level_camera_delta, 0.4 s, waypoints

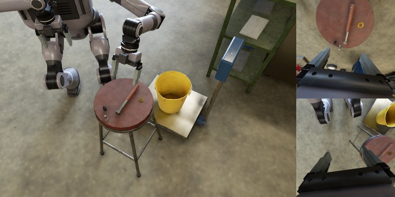R -399 657 737, 0 100 0, 99 0 14, 94. L -104 715 593, -20 91 -37, 87 -1 -49, 94. Camera 1469, -1 83 56, 100 1 0

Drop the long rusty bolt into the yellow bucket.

R500547500500500500500 L500547500500500500500
